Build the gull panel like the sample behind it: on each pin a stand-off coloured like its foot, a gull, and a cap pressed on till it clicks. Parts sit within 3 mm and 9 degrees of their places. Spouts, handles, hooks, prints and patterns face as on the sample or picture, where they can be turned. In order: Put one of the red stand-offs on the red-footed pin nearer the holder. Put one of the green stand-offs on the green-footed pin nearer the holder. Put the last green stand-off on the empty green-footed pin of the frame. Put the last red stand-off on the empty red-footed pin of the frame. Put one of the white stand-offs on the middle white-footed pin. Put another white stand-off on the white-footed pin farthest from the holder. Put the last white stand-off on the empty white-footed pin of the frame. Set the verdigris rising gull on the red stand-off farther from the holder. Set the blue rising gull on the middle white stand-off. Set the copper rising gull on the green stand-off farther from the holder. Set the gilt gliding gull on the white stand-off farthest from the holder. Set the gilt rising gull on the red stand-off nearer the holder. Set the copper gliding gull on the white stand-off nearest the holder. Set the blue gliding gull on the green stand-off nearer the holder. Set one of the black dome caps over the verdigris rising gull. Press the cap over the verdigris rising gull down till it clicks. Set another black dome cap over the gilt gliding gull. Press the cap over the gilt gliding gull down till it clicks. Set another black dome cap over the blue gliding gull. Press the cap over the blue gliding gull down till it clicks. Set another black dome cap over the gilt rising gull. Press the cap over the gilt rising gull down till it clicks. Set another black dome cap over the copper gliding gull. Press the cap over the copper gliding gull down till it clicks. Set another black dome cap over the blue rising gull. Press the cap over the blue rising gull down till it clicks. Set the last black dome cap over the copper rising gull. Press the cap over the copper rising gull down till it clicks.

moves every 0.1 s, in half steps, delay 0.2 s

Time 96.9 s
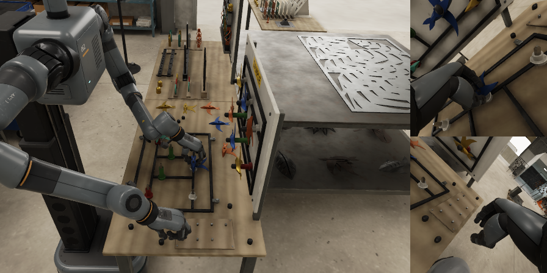C538 R487694378502600500598498519026t516525624i525568625m506568624r487540566e391595359 L500715480505600502400505501020t517471623i525435625m506435625r486458556e418662551

L500502502t500503500
Li500498500
L500500500
hold
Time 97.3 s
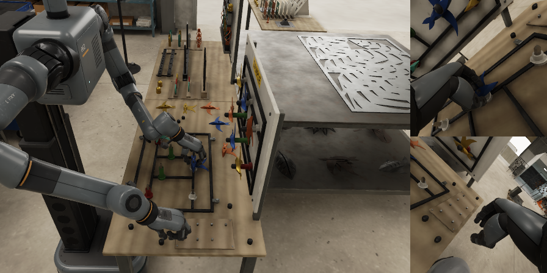C538 R487694378502600500598498519026t516525624i525568625m506568624r487540566e391595359 L500715480505600502400505501025t517474623i525432625m506433625r486458556e418662552

L500498500
L500486500
L502470502
L511458511500502500500m500499500r500501504e510494515
L524456525500504500500i500499500r500501505
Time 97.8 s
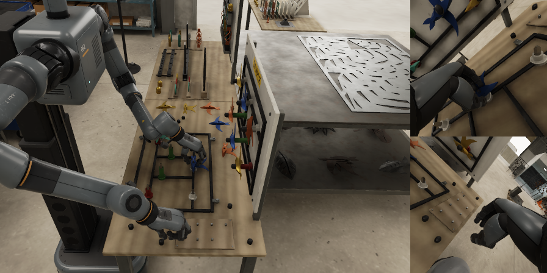C538 R487694378502600500598498519026t516525624i525568625m506568624r487540566e391595359 L500713480505600502400505501026t517474623i525432625m506433625r486458556e418662552

L543474549500508500500t500501500m500499500r500501505
L557494570498510502500m500499500r500501506
L564510581498512502500r500501505
L566516579500512502500r500501504
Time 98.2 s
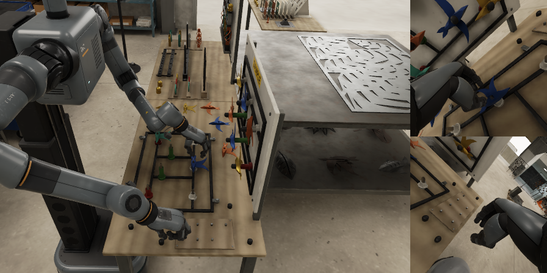C538 R487694378502600500598498519026t516525624i525568625m506568624r487540566e391595359 L508706490505600501400505506027t516475623i526431625m506432625r487459562e421660559

L569522574500510500500e532476538
L572528564498508500500r500500501
L572530556498508500500
L568530545500506500500
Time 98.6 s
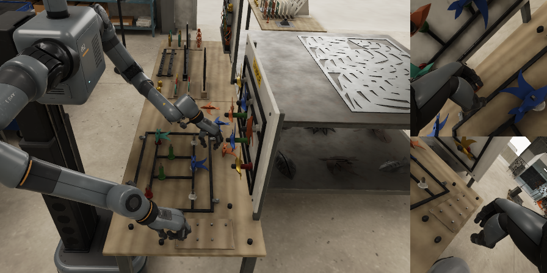C538 R487694378502600500598498519026t516525624i525568625m506568624r487540566e391595359 L523711505504600500401504514028t516475623i526431625m506431625r487460566e428655567

L549524531500504500500
L528514517
L511504507
hold
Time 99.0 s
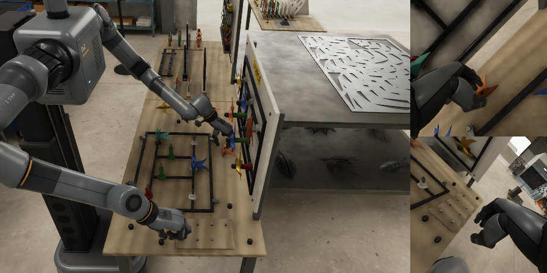C538 R487694378502600500598498519026t516525624i525568625m506568624r487540566e391595359 L534716512504600500402504518028t516475623i526431625m506431625r487460566e434652566

hold
hold
hold
L500512498500502500500
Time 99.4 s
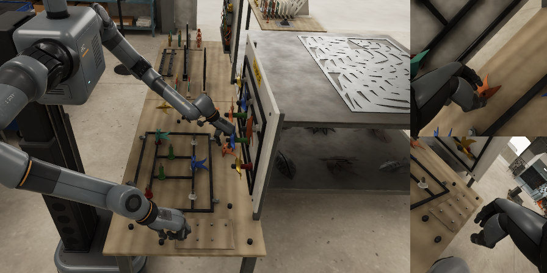C538 R487694378502600500598498519026t516525624i525568625m506568624r487540566e391595359 L535716513504600500402504517028t516475623i526431625m506431625r487460566e434652566

L500522498
L500522500
L498518500t500498500i500503500m500503500
L498512500t500496500i500505500m500505500
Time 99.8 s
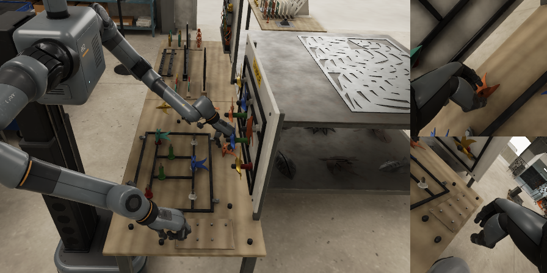C538 R487694378502600500598498519026t516525624i525568625m506568624r487540566e391595359 L535719512504600500402504518028t516475623i526431625m506431625r487460566e435652564

Lt500496500m500505500
Lt500496500i500505500m500505500
L500500500t500497500i500505500m500505500
Lt500499500i500505500m500506500
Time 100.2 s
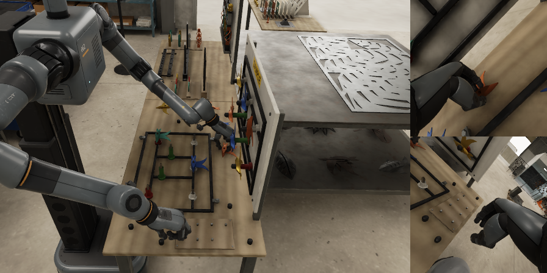C538 R487694378502600500598498519026t516525624i525568625m506568624r487540566e391595359 L535721512504600500402504518019t517471623i525436625m506436625r487460566e434653564

Li500501499m500501499
Lt501493498i500502499m500502498r500500499
Lt501488497i500503499m500502498r500500497
Li500504499m500504498
Li500505498m500505498r500500497
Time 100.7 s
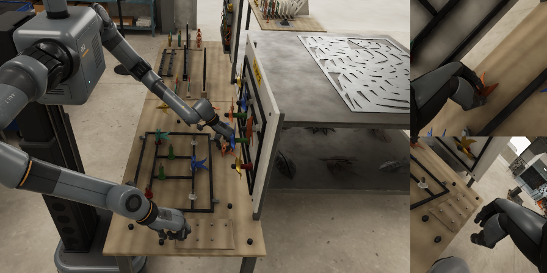C538 R487694378502600500598498519026t516525624i525568625m506568624r487540566e391595359 L535721512504600500402504518017t517471623i525438625m506438624r487460566e434653564

Li500506498r500500497
hold
L500498500r500500497
L498486500
L490474499r500500497
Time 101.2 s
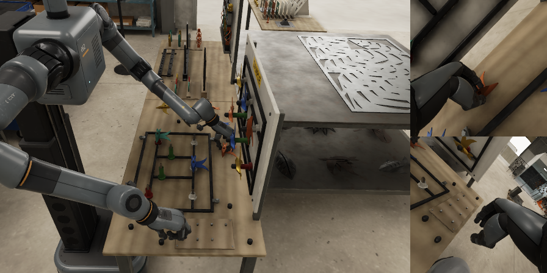C538 R487694378502600500598498519026t516525624i525568625m506568624r487540566e391595359 L535721512504600500402504518015t516470623i525438624m506438624r487460561e434653564

L462466496
L435462491500498500500e456508536
L415460487500496500500r500499499e444512536
L409458486502494500500e438512530
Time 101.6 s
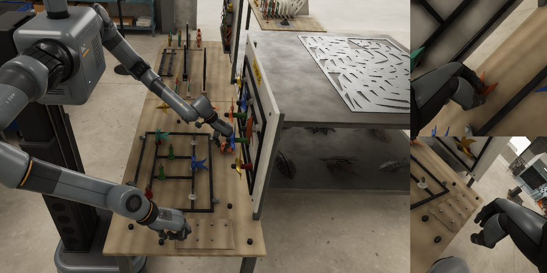C538 R487694378502600500598498519026t516525624i525568625m506568624r487540566e391595359 L529716512504600500402504518015t516470623i525438624m506438624r487460558e429653569

L407456482502494500500e439512522
L410454478500492500500r500499499e444510516
L412454472500490500500
L413454469500490502500
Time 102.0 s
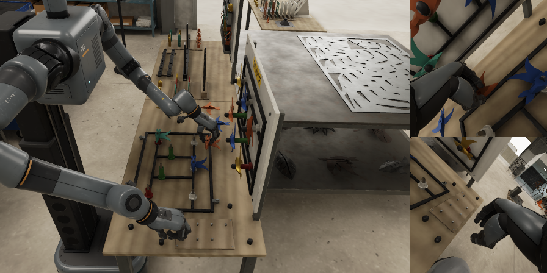C538 R487694378502600500598498519026t516525624i525568625m506568624r487540566e391595359 L510706508505600500401505514015t516470623i525438624m506438624r487459557e416656574

L411460466500488502500
L407472466500488500500
L409488470500490500500e451510489
L418500473500492502500e455506491
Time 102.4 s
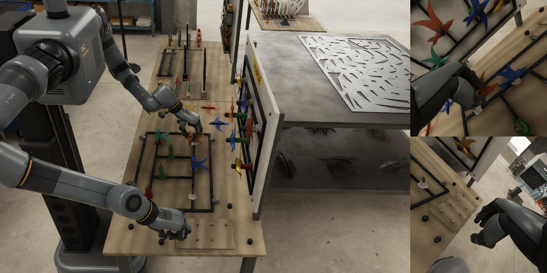C538 R487694378502600500598498519026t516525624i525568625m506568624r487540566e391595359 L488697501505600500400505505015t516470623i525438624m506438624r487458557e404659572

L442506482500494502500e467504492
L465506490500496500500
L484504496
hold
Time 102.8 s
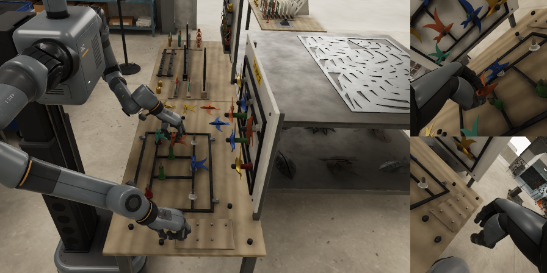C538 R487694378502600500598498519026t516525624i525568625m506568624r487540566e391595359 L476697497505600500400505500015t516470623i525438624m506438624r487458557e397660571

hold
hold
hold
L500506498502502500500
L502514498504502500500
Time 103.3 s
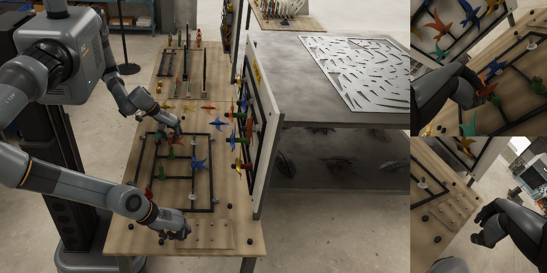C538 R487694378502600500598498519026t516525624i525568625m506568624r487540566e391595359 L475698497505600501400505500015t516470623i525438624m506438624r487458557e396660571

L502516498
L500516500
L500520500
L500524500t501492498i500504499m500504499r500499500
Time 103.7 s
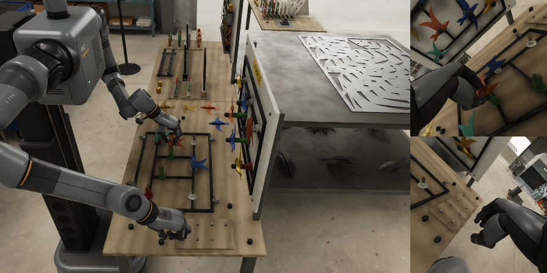C538 R487694378502600500598498519026t516525624i525568625m506568624r487540566e391595359 L475701497504600502400504501015t516470623i525438624m506438624r487458557e397660571

L500524500t500497500i500501500m500501500r500499500
L500522500t500501500i500499500m500499500r500501500
L498514502t500501500i500499500m500499500r500501500
L498506500t500502500i500498500m500498500
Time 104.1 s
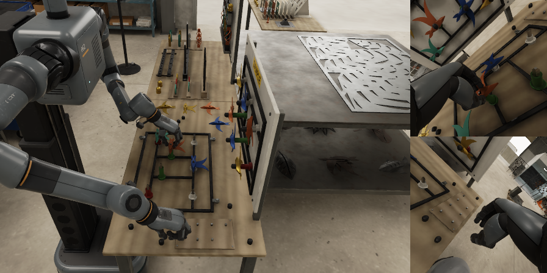C538 R487694378502600500598498519026t516525624i525568625m506568624r487540566e391595359 L475706497504600502400504501017t516471624i525437625m506437625r486457557e396660570

Lt500502500i500498500m500498500
Lt500504500i500496500m500496500
Lt500502500
Lm500497500r500500501
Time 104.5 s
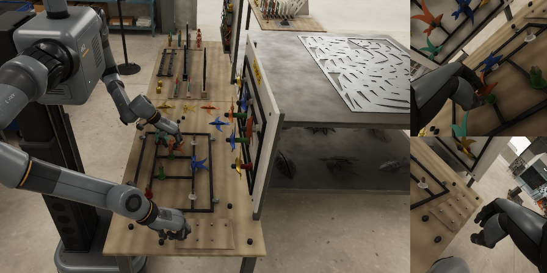C538 R487694378502600500598498519026t516525624i525568625m506568624r487540566e391595359 L475707497505600502400505501022t516473623i525434625m506434625r487458557e396660570

Lr500501504
L500498502t501501500i500499500r500501505
L500486502r500501505
L500472504500502500500r500501506
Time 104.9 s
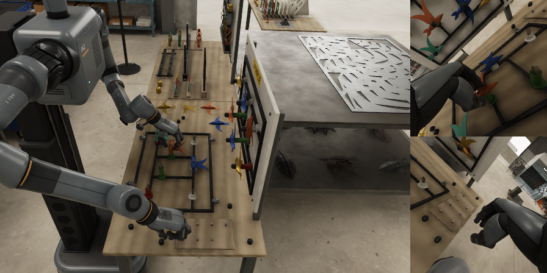C538 R487694378502600500598498519026t516525624i525568625m506568624r487540566e391595359 L475706497504600502400504501027t517475623i525432625m506432625r487459561e396660570

L498464520500508500500
L493466546500516500500e494470560
L488476573500528500500r500500502e486446595
L484484595500536502500e478420614
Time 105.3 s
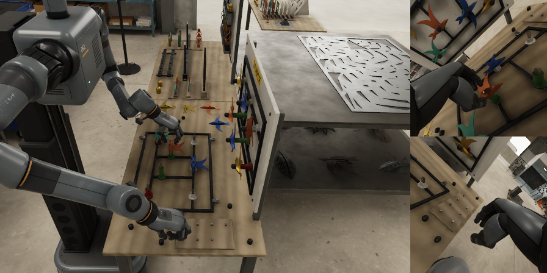C538 R487694377502600500598498519026t516525624i525568625m506568624r487540566e391595359 L474699503505600502401505509027t517475623i525431625m506432625r487460566e395657577

L481492605500538502500e475396618
L481496605498540502500
L483504603498540502500
L483510601500538500500
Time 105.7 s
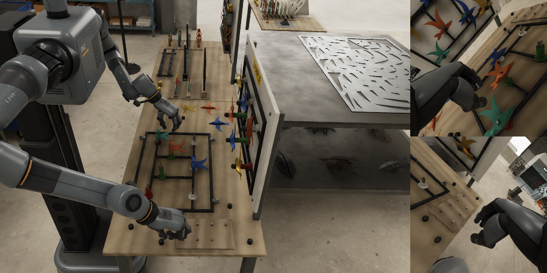C538 R487694378502600500598498519026t516525624i525568625m506568624r487540566e391595359 L470698523504600500406504534027t517475623i525431625m506432625r487460567e390636601

L483514601500538500500
L481516603500540502500
L483518603500540502500
L483518601500538502500
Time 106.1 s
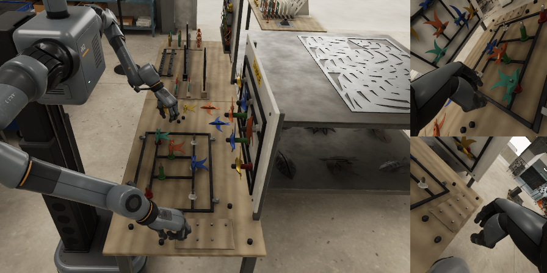C538 R487694378502600500598498519026t516525624i525568625m506568624r487540566e391595359 L466701547503600499422503563027t517475623i525431625m506432625r487460567e391608614

L483518601500538502500
L483518601500538500500
L485516603500538500500e536462498
L481518603500540502500
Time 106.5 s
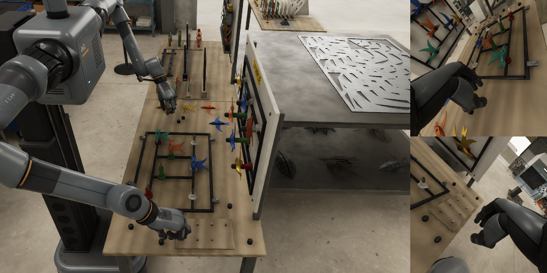C538 R487694378502600500598498519026t516525624i525568625m506568624r487540566e391595359 L463705566503600498440503580027t517475623i525431625m506431625r487460567e400590615

L475526602500540504500
L480530594498538504500
L483534587500534502500
L486538575500530502500
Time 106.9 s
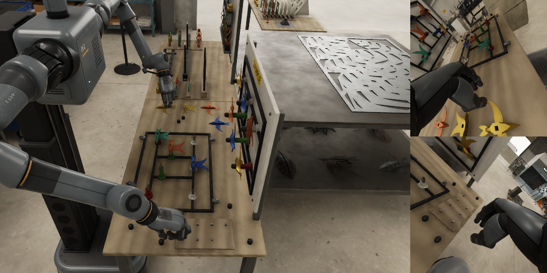C538 R487694378502600500598498519026t516525624i525568625m506568624r487540566e391595359 L458711590502600497469503595027t517475623i525431625m506431625r487460567e404591615

L488532551500520502500
L493520529500512502500
L497508514502506500500
L500502504
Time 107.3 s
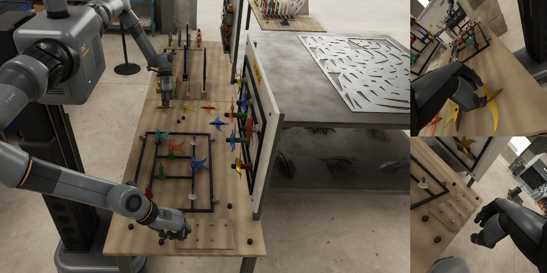C538 R487694378502600500598498519026t516525624i525568625m506568624r487540566e391595359 L456716600500600497482503598027t517475623i525431625m506431625r487460567e406599615

hold
hold
hold
L502512498498498498500
L502522498498496498500
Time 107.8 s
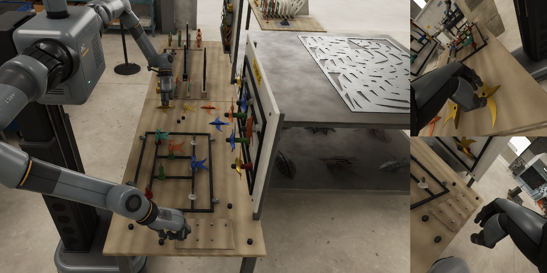C538 R487694378502600500598498519026t516525624i525568625m506568624r487540566e391595359 L456717600501600498483502598027t517475623i525431625m506431625r487460567e406599615

L500524498498496498500
L500520498t500497500i500503500m500503500
L500512500t500495500i500505500m500506500
L500506500i500505500
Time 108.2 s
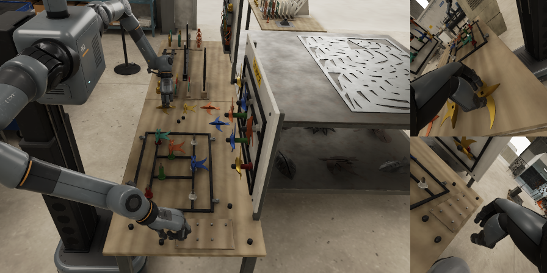C538 R487694378502600500598498519026t516525624i525568625m506568624r487540566e391595359 L457721600502600496480504598027t517475623i525431625m506432625r487460567e407603614

Lt500496500i499505500m500506500
Lt500499500i499505500m500506500
Lt500501500i499506500m500501499
Lt500497499i500501499m500502498
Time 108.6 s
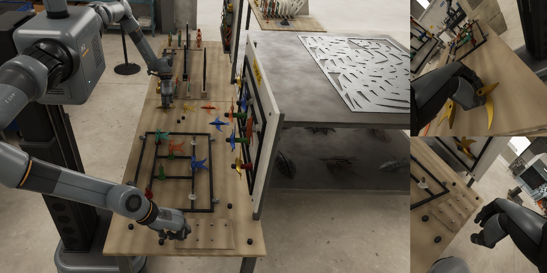C538 R487694378502600500598498519026t516525624i525568625m506568624r487540566e391595359 L457722600502600496480504598018t517471624i525437625m506437625r487460567e407604614

Lt501491498i500501499m500502498r500499498
Lt501487497i500502499m500504499r500500497
Li500504499
Li500505498m500506498r500500497
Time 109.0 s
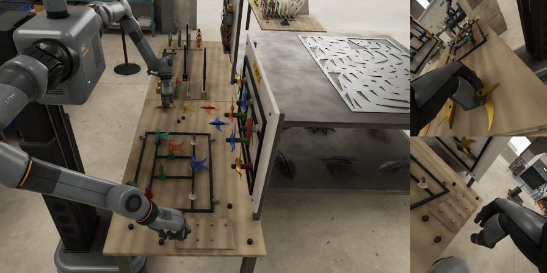C538 R487694378502600500598498519026t516525624i525568625m506568624r487540566e391595359 L457722600502600496480504598016t517471623i525438625m506438624r487460566e407604614

Li500506498r500500497
Lr500500497
L500498500
L502488498r500500497
